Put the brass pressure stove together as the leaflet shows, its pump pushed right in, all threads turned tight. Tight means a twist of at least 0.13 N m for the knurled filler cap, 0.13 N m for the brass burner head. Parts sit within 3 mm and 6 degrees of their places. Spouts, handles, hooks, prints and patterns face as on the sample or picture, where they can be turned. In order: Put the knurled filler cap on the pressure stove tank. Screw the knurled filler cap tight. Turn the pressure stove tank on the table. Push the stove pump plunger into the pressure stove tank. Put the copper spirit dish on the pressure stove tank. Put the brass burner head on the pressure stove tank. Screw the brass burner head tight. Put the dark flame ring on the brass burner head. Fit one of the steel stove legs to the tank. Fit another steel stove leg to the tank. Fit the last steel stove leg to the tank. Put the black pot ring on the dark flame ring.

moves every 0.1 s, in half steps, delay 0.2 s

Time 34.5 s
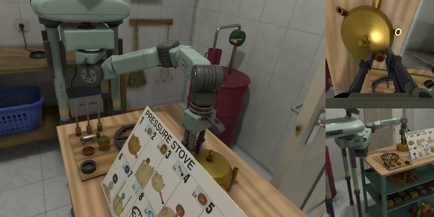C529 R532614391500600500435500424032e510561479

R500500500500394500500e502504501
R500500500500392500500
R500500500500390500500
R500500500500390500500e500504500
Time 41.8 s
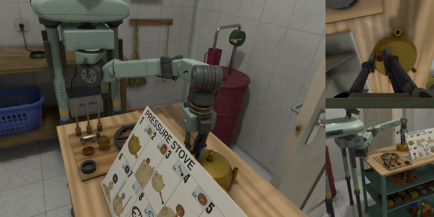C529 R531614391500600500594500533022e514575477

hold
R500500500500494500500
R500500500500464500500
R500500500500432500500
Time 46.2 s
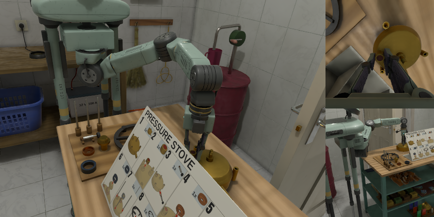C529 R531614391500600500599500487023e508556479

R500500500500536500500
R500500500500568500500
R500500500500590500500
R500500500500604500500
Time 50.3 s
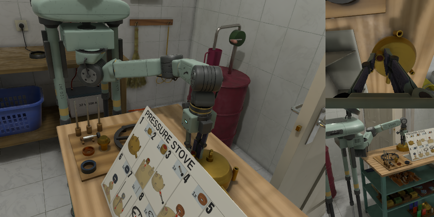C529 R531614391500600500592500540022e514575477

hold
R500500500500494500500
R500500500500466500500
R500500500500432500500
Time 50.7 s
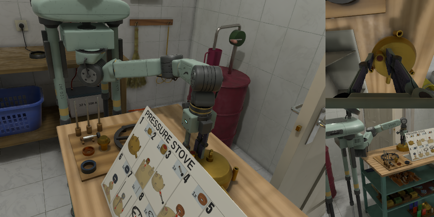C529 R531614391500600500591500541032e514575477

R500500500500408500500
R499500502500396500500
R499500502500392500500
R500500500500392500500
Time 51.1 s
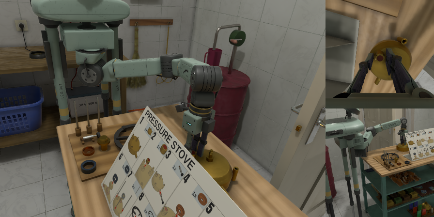C529 R531614391500600499560500580032e514573478

R501500498500394500500
R500500500500390500500
R500500500499390502500
R500498500497392501500
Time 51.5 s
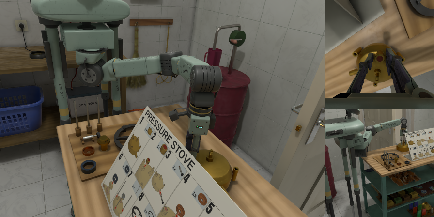C529 R531614391500600500485500599032e513571478

R502500501500394500500
R501500503500394500500
R500500500500394500500
R500500500500390500500
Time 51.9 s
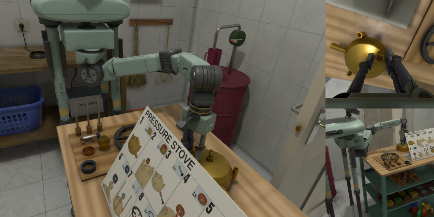C529 R531614391500600500419500559032e513568479

R498500499499392502500
R500498500499392502500
R502500501500394500500
R500500500500392500500
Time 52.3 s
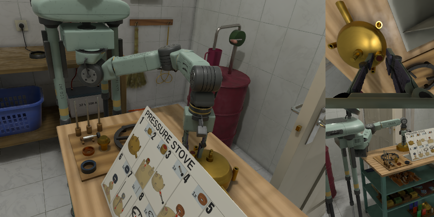C529 R531614391500600500401500483032e512565479

R500500500500394500500
R500500500500390500500
R500500500500392500500
R498500499500392500500e499500502
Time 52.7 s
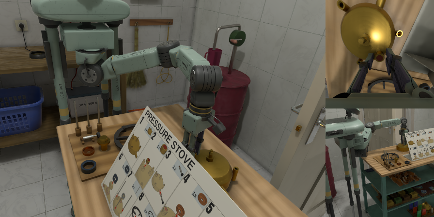C529 R531614391500600500442500419032e510561479

R500500500500392500500
R500500500499390502500e499498502
R500498500498400499500e499496502
R500500500500414500500e504510502
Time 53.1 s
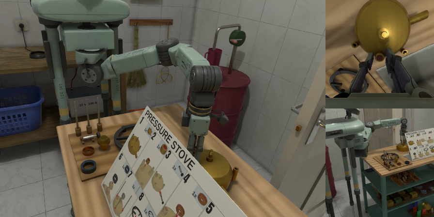C529 R531614391500600500517500401032e510560479

R500500500500448500500
hold
R500500500500498500500
hold
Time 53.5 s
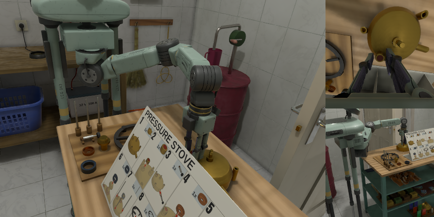C529 R531614391500600500563499422032e510561479

R500500500500500500468
R500500500
hold
hold
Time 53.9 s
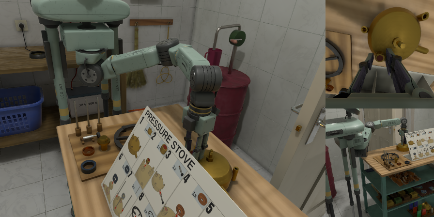C529 R531614391500600500563499422029e510561479

hold
hold
R500500500500506500500
R500500500500530500500
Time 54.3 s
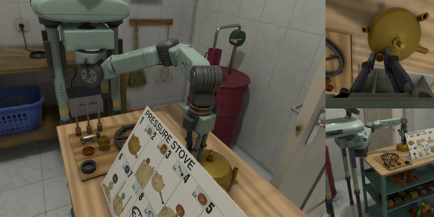C529 R531614391500600500563499422022e510561479

R500500500500556500500
R500500500500568500500
R501500498500570500500
R501500498500552500500
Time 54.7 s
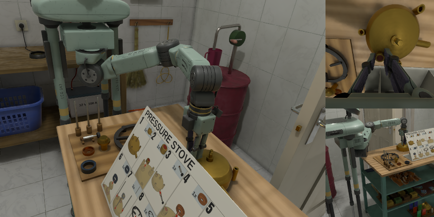C529 R531614391500600500539500408022e511563479

R501500498500534500500
R501500498500526500500
R501500498500524500500
R501500498500522500500
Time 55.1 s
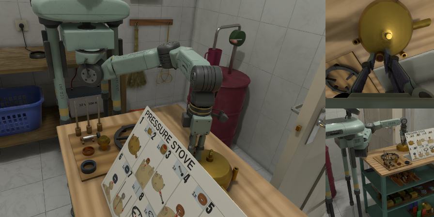C529 R531614391500600500506500400022e511564479

R501500498498526499500
R501500498498542499500
R501500498500558500500
R501500498500550500500
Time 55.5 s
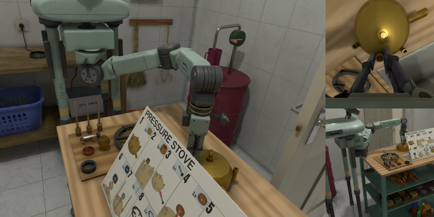C529 R531614391500600500485500401022e512565479

R501500498498534499500
R501500498498524499500
R501500498500524500500
R501500498500524500500
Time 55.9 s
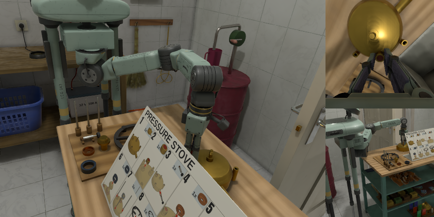C529 R531614391500600500455500411022e512566479

R501500498498524499500
R501500498498524499500
R501500498498524499500
R499500497500522500500
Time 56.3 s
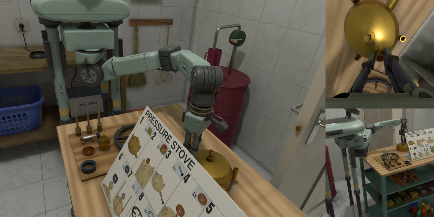C529 R531614391500600500440500420022e512567479

R499500497500522500500
R498500499498524499500
R500500500498526499500
R500500500500542500500
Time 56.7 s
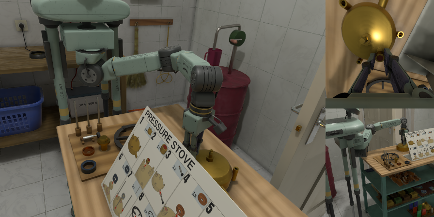C529 R531614391500600500427500432022e513568479

R501500498500558500500
R498500499500550500500
R498500499500536500500
R498500499500526500500
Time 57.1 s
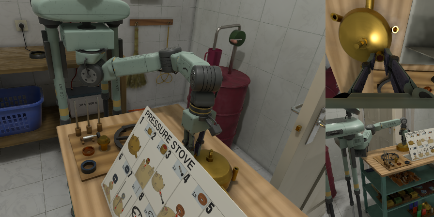C529 R531614391500600500409500459022e513569479

R498500499500524500500
R498500499500524500500
R498500499500526500500
R498500499500542500500
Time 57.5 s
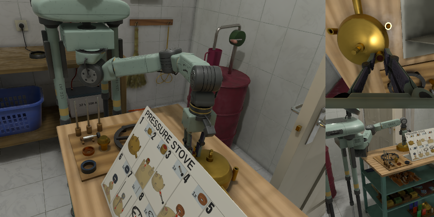C529 R531614391500600500402500478022e513570479

R498500499500560500500
R498500499500570500500
R498500499500568500500
R498500499500554500500
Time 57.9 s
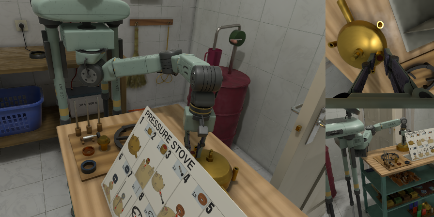C529 R532614391500600499401500513022e513571478

R498500499500536500500
R498500499500526500500
R498500499500524500500
R498500499500522500500
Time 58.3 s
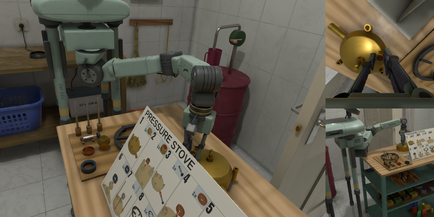C529 R532614391500600499411500546022e514572478

R498500499500526500500
R498500499500544500500
R498502499500560500500
R498502499500568500500
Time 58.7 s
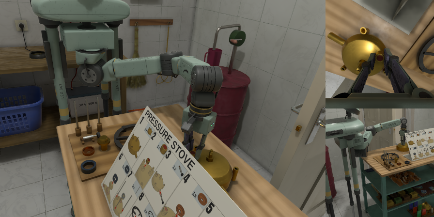C529 R532614391500600499422500563022e514572478

R498502499500572500500
R498502499500574500500e497490505
R500502500500572500500
R500502500501572498500
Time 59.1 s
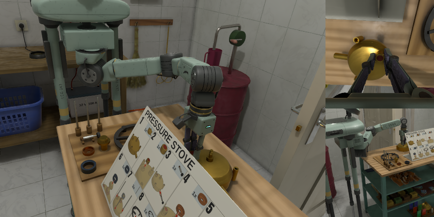C529 R531614391500600500462500593022e514572478

R500502500501572498500
R500502500500574500500
R500502500500572500500
R500502500500572500500
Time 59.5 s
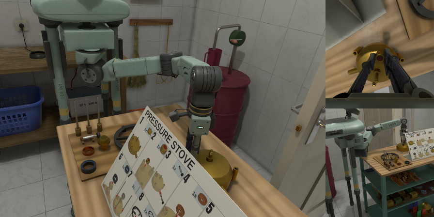C529 R531614391500600500514500599022e514573478

R500502500500568500500
R500502500500552500500
R500500500500480500500
hold
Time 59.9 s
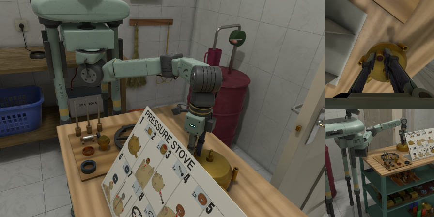C529 R531614391500600499560500580022e514574478

hold
hold
hold
R500502500500508500500
